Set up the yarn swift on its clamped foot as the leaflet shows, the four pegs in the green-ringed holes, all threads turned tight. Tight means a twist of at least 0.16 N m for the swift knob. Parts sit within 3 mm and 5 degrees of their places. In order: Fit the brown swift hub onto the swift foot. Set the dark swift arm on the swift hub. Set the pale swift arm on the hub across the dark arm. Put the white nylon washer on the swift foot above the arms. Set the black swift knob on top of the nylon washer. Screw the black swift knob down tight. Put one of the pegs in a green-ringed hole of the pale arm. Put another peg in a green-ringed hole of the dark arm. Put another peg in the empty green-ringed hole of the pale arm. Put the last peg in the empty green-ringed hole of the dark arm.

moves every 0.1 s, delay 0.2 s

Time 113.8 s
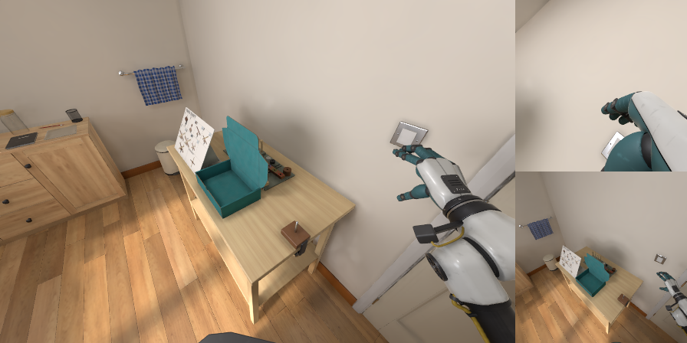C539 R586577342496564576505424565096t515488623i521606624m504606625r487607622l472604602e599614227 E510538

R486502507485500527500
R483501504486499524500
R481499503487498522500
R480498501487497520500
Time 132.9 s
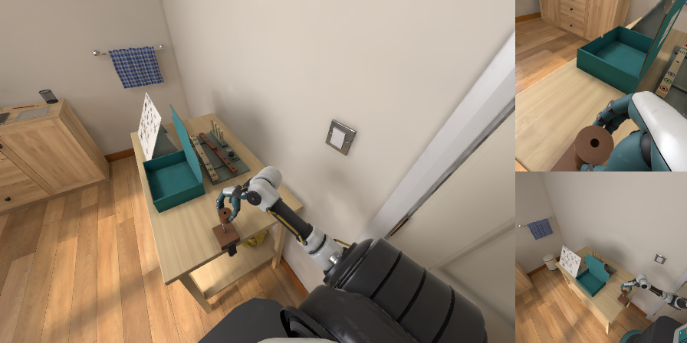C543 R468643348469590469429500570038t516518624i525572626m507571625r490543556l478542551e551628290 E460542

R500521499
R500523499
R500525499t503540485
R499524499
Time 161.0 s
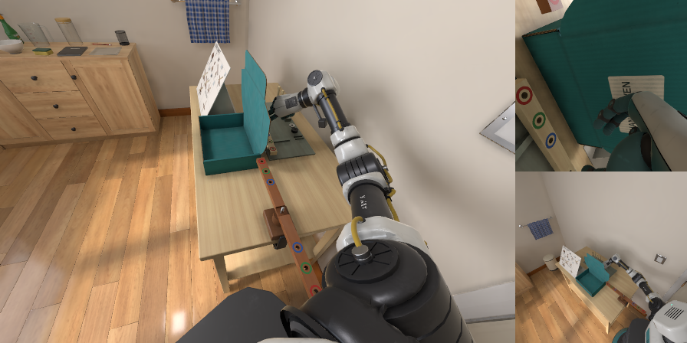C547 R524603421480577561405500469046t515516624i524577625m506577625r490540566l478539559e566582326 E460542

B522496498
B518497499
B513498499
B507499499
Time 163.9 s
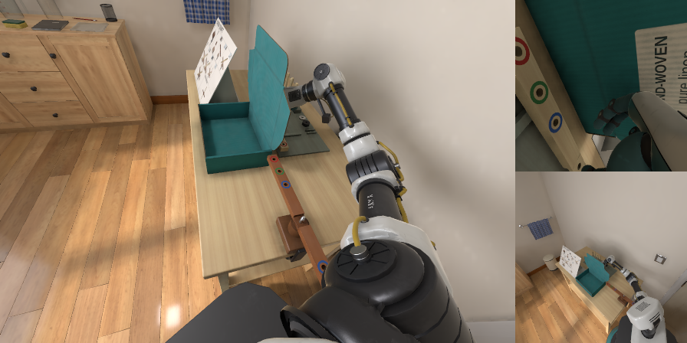C550 R528602417482576562404501472046t515516624i524577625m506577625r490540566l478539559e573580321 E460542

R494507510500506500500
hold
hold
R500498497501500500500
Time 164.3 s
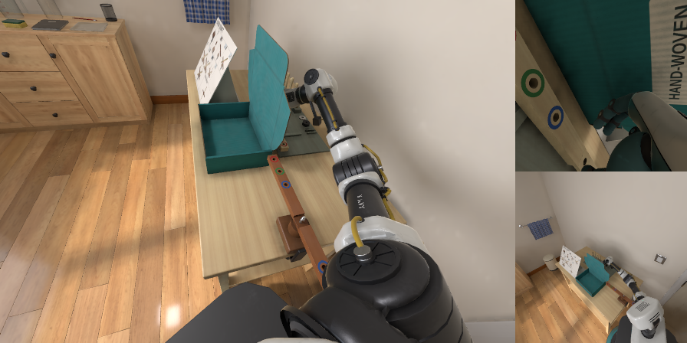C550 R526606422487577563402500479046t515516624i524577625m506577625r490540566l478539559e567584322 E460542

hold
hold
R499505505
R498513510
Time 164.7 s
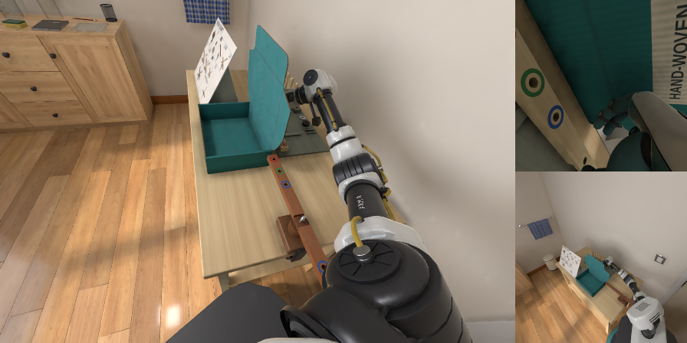C550 R526606422487576563402500479046t515516624i524577625m506577625r490540566l478539559e567584322 E460542

R497520511
R498520508
R499516503500500500500
R500511500
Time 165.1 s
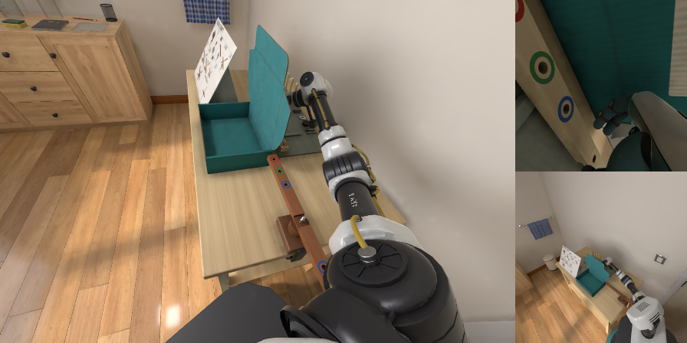C550 R525613426486577563402500479046t515516624i524577625m506577625r490540566l478539559e560585325 E460542

R500505498
hold
hold
Rt500506500i500494500m500494500
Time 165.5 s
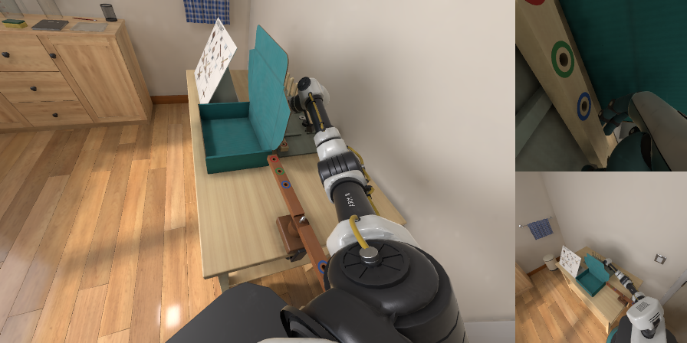C550 R525617427486577563402500479046t515516624i524577625m506577625r490540566l478539559e558586325 E460542

Rt500512500i500488500m500488500
Rt500512500i500488500m500488500
Rt500504499i499498499m500498499
Rt501515496i498494498m500495498r500501498l501500499
Rt503530489i498487496m499488495r500500497l501500497
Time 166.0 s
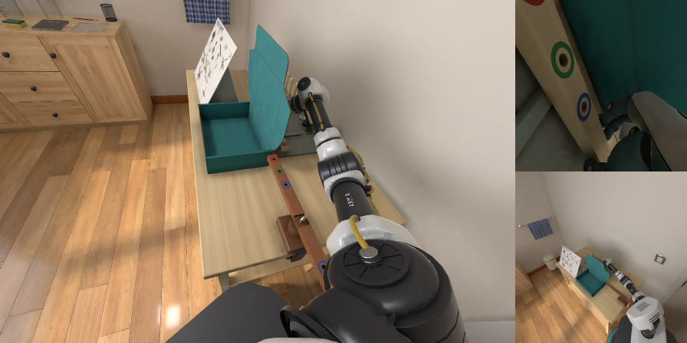C550 R525617427486577563402500479028t515525625i524567626m506567625r490540566l478539559e558586325 E460542

Rt504536484i498482494m499483493r500500497
Ri498482494r500500497l501500497
Rt504536484i497479493m499481492r500500497
Rr500500497l501501498
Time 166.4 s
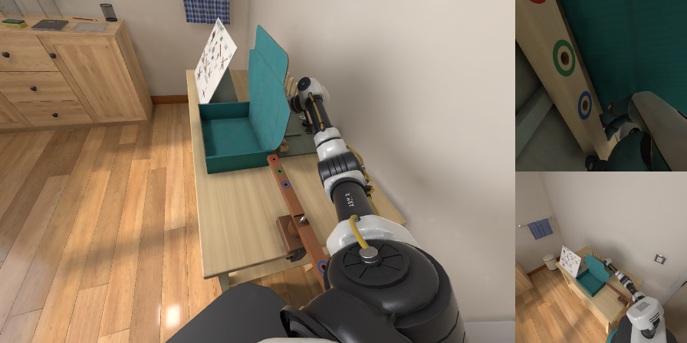C550 R525617427486577563402500479024t516529623i524567625m506568625r490540563l479539556e558586325 E460542

Rt503534485i498479493r500500497l500500498
Rt503532486i499481494m500483493l500500498
Rt503531488i499482495m500484494r500501497l500501498
Rt502529489i498483495m500485494
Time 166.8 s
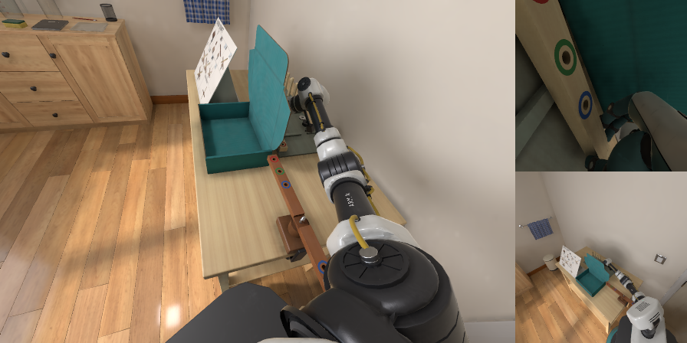C550 R525617427486577563402500479024t515528624i524567625m506567625r490540559l479539553e558586325 E460542

R500497497t502528490i498484495m499486494l500501499
Rt502526491i498485496m499487495r500501499l500501499
R500497497t502524491i498486495
Rt502524492i498487496m500488496r499501499l500501499
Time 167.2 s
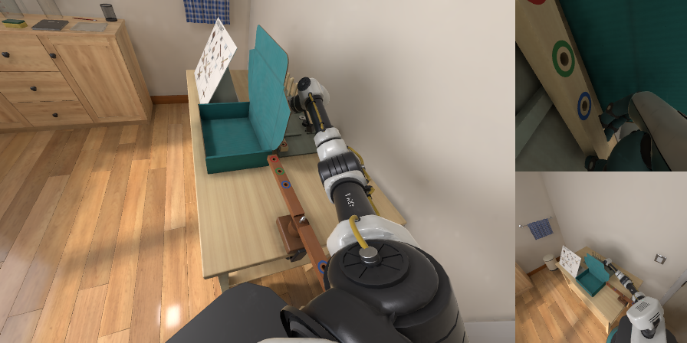C550 R525617427486577563402500479024t515528624i524567625m506567625r490541557l479541552e559586325 E460542

Rt501523492r499501499
Rt501525491m500488495
R499493498
R499486498
R502475496
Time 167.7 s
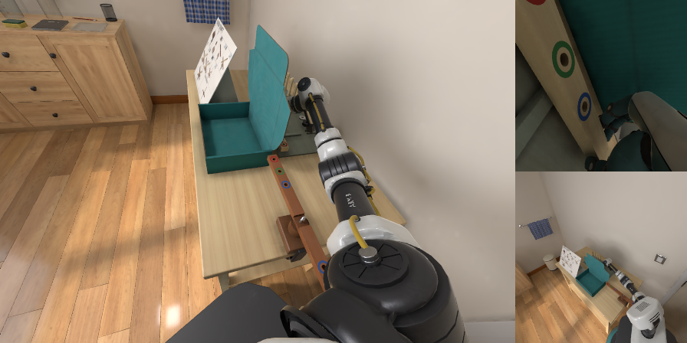C550 R525617426486577563402500479024t515527624i523567625m506567625r490542556l478542551e559586325 E460542

R508465492501501500500
R513457490501504500500
R517451490501508500500
R518447493501511500500
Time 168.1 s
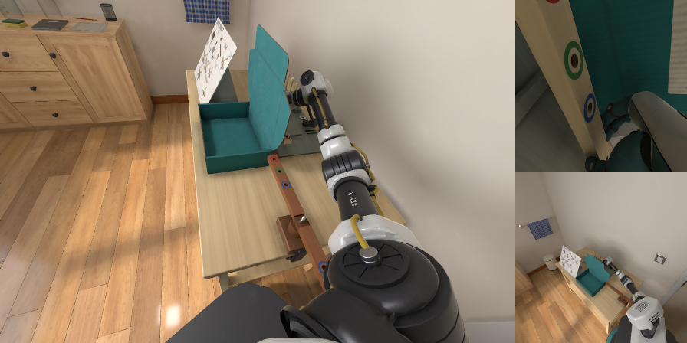C550 R527607425487576563402500480024t515528624i523567625m507567625r490542556l478542551e565583323 E460542

R518446496501513501500
R520448498502514501500
R524451498502515500500t502526491i499486496m499487495r500501500
R528458496502514500500
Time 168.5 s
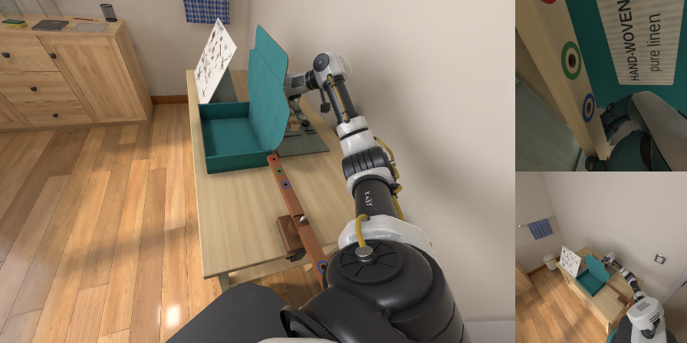C550 R535587423497576565400500496024t515528624i523567625m507567625r490542556l478542551e574575322 E460542

R530467495502513500500
R524478495501509500500
R511489496501504500500
Rt502525492i498487496
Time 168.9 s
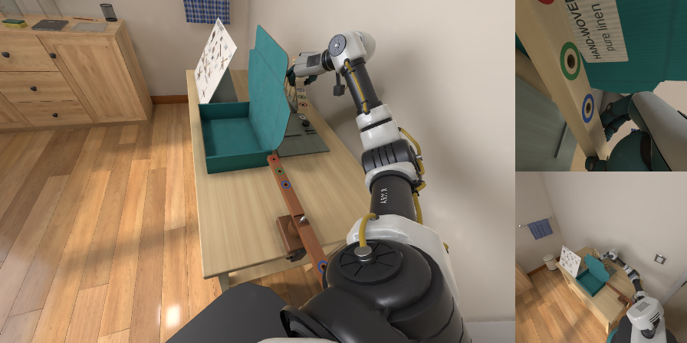C550 R545573423509574566401500513024t515528624i525566625m506567625r490543556l478542551e581569319 E460542

hold
hold
hold
B495502501
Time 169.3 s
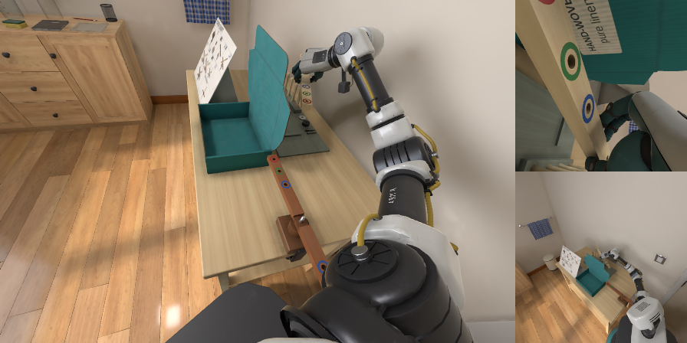C550 R548571422511574566401499517024t515527624i524566625m506567625r490543556l478542551e583566318 E460542

B487506502
Rt503524492i498488497m499488495 B478511503
B470515504
B462518506
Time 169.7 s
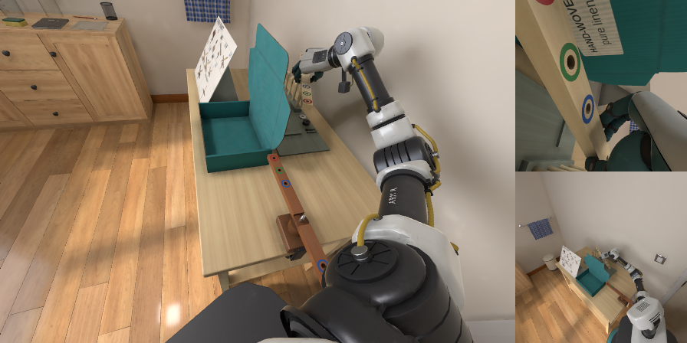C550 R548571422511574566401500517024t515527624i524566625m506567625r490543556l478542551e584565314 E460542

B454521507
B449524507
B444527508
B441528509
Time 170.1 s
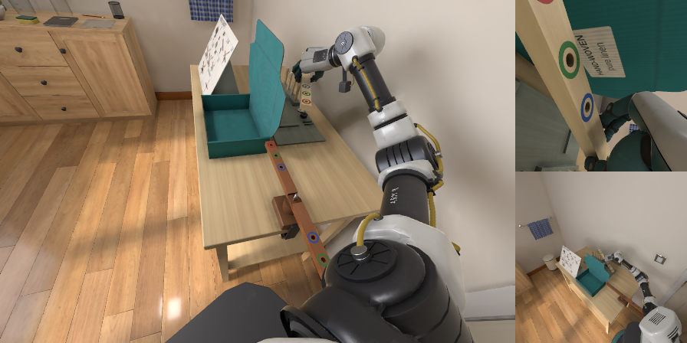C550 R548570422511574566401500517025t515527624i524567625m506567625r490543556l478542551e585565314 E460542

B440529509
B438529509
B439529508
B441528508
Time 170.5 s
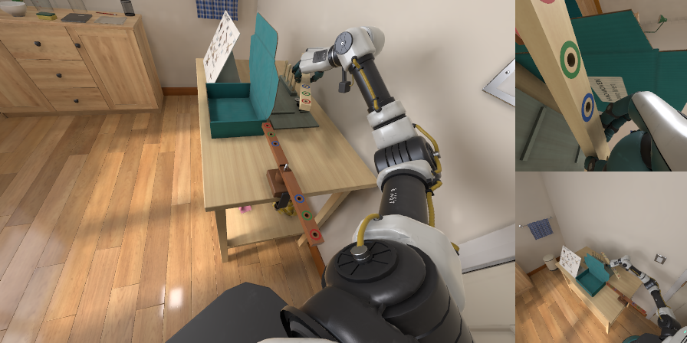C550 R548571422511574566401499517025t515527624i524566625m506567625r490543556l478542551e584566314 E460542

B444527508
B449524508
B455521507
B462518505
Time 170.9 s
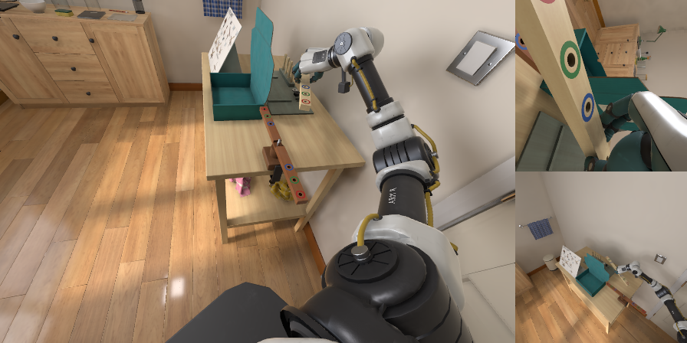C550 R548571423511574567401499517025t516527624i524567625m506567625r490543556l478542551e583566316 E460542

B469515504
B478511503
B488506502
hold
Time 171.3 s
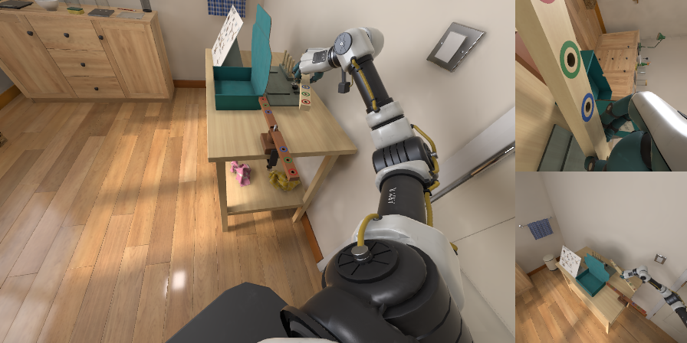C549 R548570423511574567401499517025t516527624i524567625m506567625r490543556l478542551e583566318 E460542

hold
hold
hold
hold
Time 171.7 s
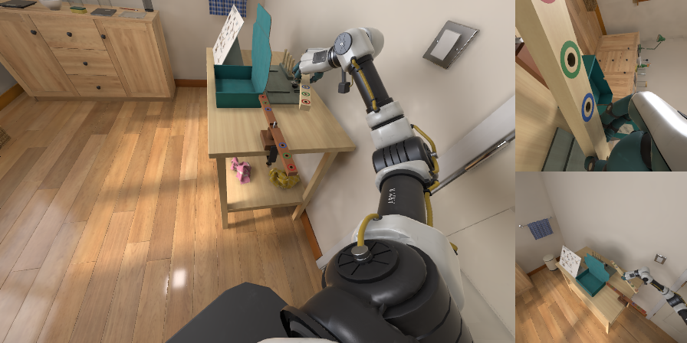C550 R548571423511574566401499517025t516527624i524567625m506567625r490543556l478542551e583566318 E460542

hold
Rt501524492i498487496
hold
hold
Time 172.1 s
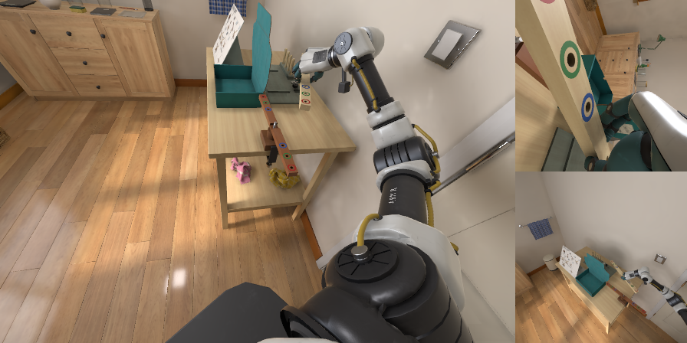C550 R548570422511574567401499517025t516527624i524567625m506567625r490543556l478542551e583566318 E460542

hold
R489500492500505500500
R477503486500511500500
R464507479500515500500
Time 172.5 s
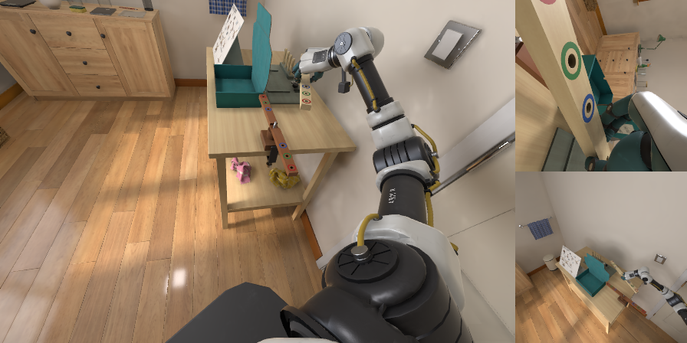C550 R548571422511574566402499517025t515527624i524566625m506567625r490543556l478542551e584566317 E460542

R457509474501517500500
R456510471501518500500
R458510471501519500500
R463509474501519500500
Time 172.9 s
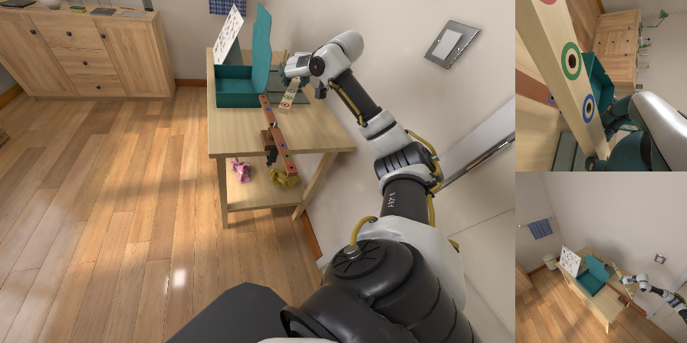C550 R534575414525574563407500538025t515527624i524566625m506567625r490543556l478542551e581576317 E460542

R467509477500519500500
R471509480500520500500
R475510483500519500500
R479511486500519499500
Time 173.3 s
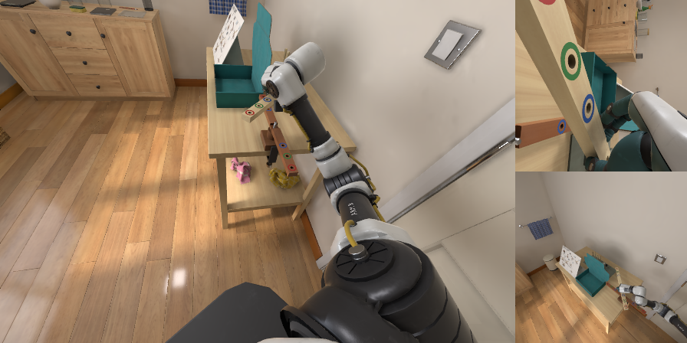C550 R520579404540574554420498560025t515527624i524566625m506567625r490543556l478542551e552598320 E460542

R484511490500519499500
R487511494500519499500
R490511497500519498500
R493510499499519498500
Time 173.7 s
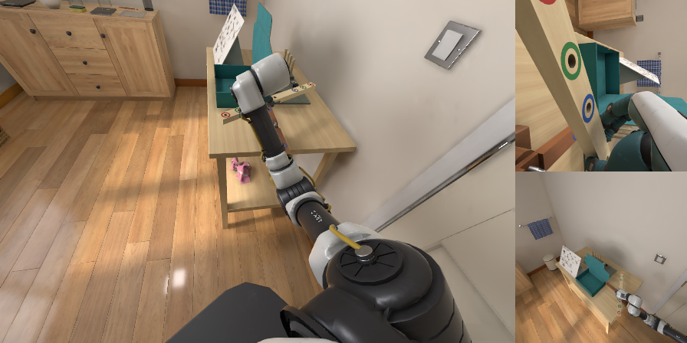C550 R513584400552574542439498579025t515527624i524566625m506567625r490543556l478542551e527606316 E460542

R495510502500519499500
R498510505500519499500
R499510506500518499500
R500507505501516499500
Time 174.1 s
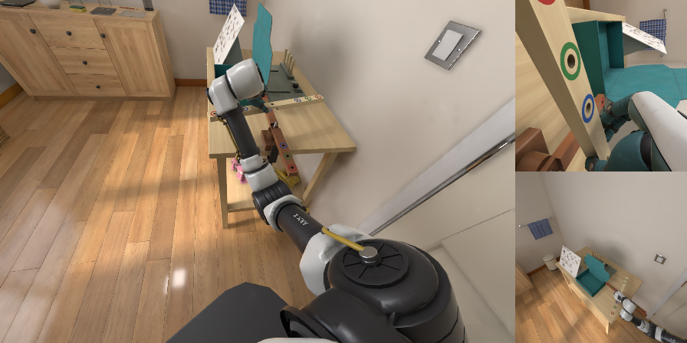C550 R511589399562574526463499593025t515527624i524566625m506567625r490543556l478542551e515605314 E460542

R500506504501513499500
R501502502501508499500
hold
hold
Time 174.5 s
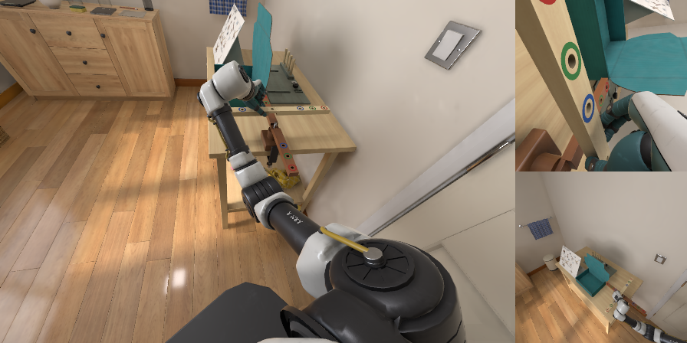C550 R511593401567573513483499599025t515527624i524566625m506567625r490543556l478542551e511603315 E460542

hold
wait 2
R500499499
hold
R500498499
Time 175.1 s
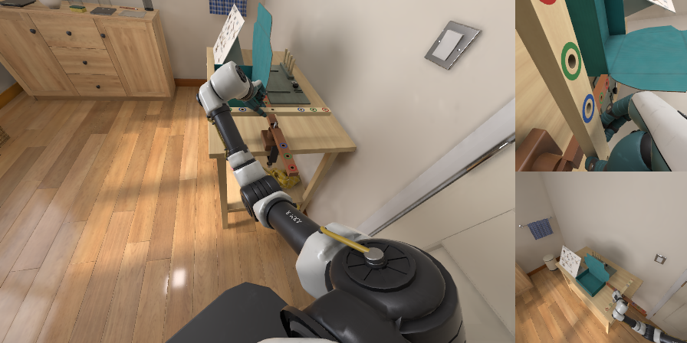C550 R512593402567573512484498599025t515527624i524566625m506567625r490543556l478542551e511603315 E460542

hold
R500497499500500500500
hold
R502498495
R505499489
R508500484500499499500
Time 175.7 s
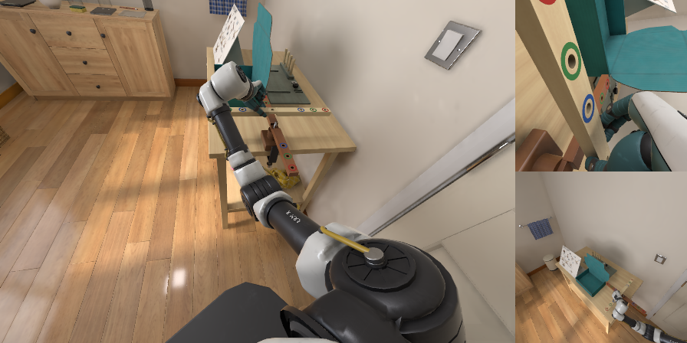C550 R512593402567573512484499599025t515527624i524566625m506567625r490543556l478542551e511603315 E460542

R510502481
R509504484
R505507490
R501511496
